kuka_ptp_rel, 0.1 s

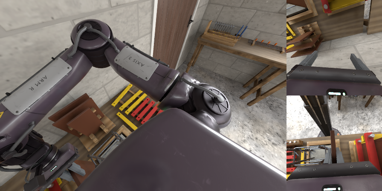R joints 106 -5 -104 95 -66 44 14, 267 112 303, -50 0 -87, 0 100 0, 12. L joints 139 50 -129 98 -73 24 -65, 543 286 434, 24 -9 -97, 34 94 0, 110. Torso joints 784. Base. Camera 103 -54 755, 38 -46 -80, -77 -64 0

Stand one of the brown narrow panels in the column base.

R: PTP_REL {A1 -0.28, A2 0.28, A3 -0.31, A4 0.23, A5 0.14, A6 -0.34, A7 -0.16}
R: GRIP(0.3)
